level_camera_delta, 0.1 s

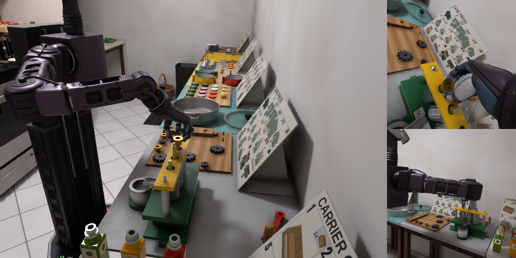R -40 374 719, 1 100 1, 93 -1 37, 25, tips 12 21 104, 20 59 105, 5 58 105, -8 35 47, -18 35 43. Base. Camera 1408, 1 43 90, 100 -2 0

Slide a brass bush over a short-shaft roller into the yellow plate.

R500507500500500500485t501517495i499490497m500492497r500500500l500500500 B500500500
